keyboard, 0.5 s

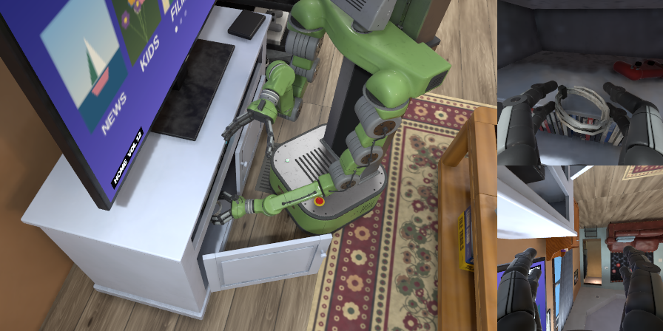R 0 1001 754, -42 34 -84, 90 0 -44, 126, tips 18 -74 147, 18 74 147, -18 74 147, -18 -74 147. L -148 1481 785, -97 23 8, 8 0 100, 68, tips 18 42 146, 18 -42 147, -18 -47 147, -18 47 146. Camera 1821, 0 83 56, 100 0 0

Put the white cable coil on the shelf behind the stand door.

L> a62 f10 w6
